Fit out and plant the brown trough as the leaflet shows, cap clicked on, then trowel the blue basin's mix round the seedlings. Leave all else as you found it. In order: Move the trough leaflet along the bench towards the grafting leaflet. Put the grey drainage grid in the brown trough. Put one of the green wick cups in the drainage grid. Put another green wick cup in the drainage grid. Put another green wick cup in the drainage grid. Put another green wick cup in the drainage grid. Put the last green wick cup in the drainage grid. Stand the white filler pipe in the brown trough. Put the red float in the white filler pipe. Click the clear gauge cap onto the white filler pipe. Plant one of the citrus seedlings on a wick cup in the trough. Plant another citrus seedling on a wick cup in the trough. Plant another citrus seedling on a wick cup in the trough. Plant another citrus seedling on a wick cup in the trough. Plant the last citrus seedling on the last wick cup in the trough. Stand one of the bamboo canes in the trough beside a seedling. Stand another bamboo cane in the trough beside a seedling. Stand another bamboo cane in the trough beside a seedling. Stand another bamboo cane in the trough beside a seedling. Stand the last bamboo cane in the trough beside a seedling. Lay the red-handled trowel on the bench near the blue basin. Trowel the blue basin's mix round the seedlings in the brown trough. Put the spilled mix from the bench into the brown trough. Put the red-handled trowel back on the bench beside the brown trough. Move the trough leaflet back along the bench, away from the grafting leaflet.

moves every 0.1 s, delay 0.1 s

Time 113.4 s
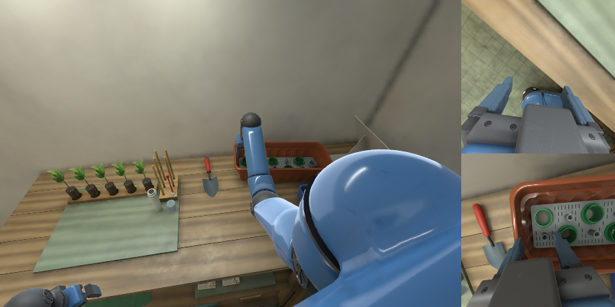C543 R514659425496596527599500513058e525631335 L386678283484597520579500562094e441654215

R455486473499490500500
R452490475499491500500
R451492475499491500500
R451494476500490500500
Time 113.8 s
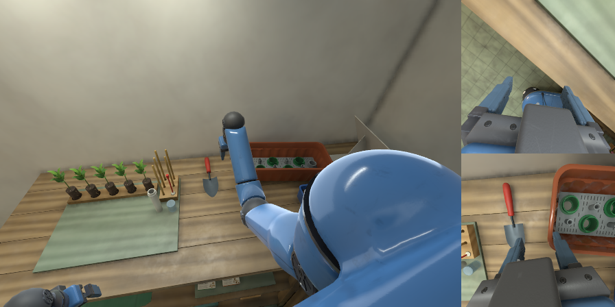C543 R494653413493596525596500527055e518633331 L386678283484597520579500562094e442654215

R451496476500490501500
R452497475501490501500
R452497475501490501500
R452498474501490501500
